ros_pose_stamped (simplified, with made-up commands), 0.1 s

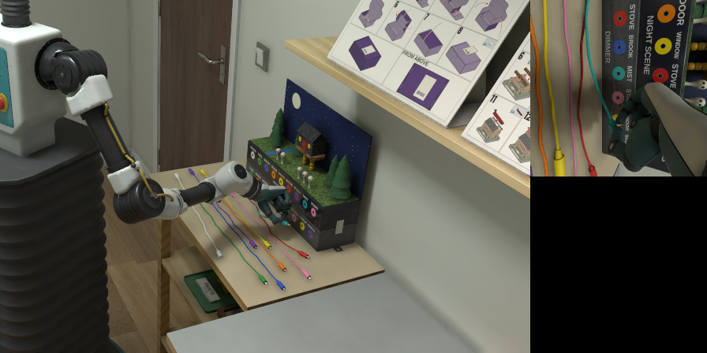R 413 -556 54, 5 -69 -72, 100 7 0, 0, tips 17 35 107, 19 55 108, 6 45 63, -10 43 56, -22 42 51. Base. Camera -1041 -1294 1067, 77 43 -47, 52 -85 8
pose: {position: {x: 0.4134, y: -0.5564, z: 0.0541}, orientation: {x: 0.633, y: 0.677, z: -0.257, w: 0.274}}
gripper: {position: 0.0001}
thumb: {thumb_x: 0.0172, thumb_y: 0.0347, thumb_z: 0.1066}
index: {index_x: 0.0187, index_y: 0.0547, index_z: 0.1082}
middle: {middle_x: 0.0064, middle_y: 0.0449, middle_z: 0.0629}
ring: {ring_x: -0.0104, ring_y: 0.0426, ring_z: 0.0560}
little: {little_x: -0.0220, little_y: 0.0416, little_z: 0.0508}
base: {forward: 0.0000, left: 0.0000, turn_left: 0.000}

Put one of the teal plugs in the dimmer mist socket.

pose: {position: {x: 0.4221, y: -0.5404, z: 0.0666}, orientation: {x: 0.536, y: 0.757, z: -0.217, w: 0.306}}
thumb: {thumb_x: 0.0180, thumb_y: 0.0408, thumb_z: 0.1036}
index: {index_x: 0.0197, index_y: 0.0477, index_z: 0.1042}
middle: {middle_x: 0.0064, middle_y: 0.0449, middle_z: 0.0628}
ring: {ring_x: -0.0108, ring_y: 0.0428, ring_z: 0.0557}
little: {little_x: -0.0216, little_y: 0.0417, little_z: 0.0507}
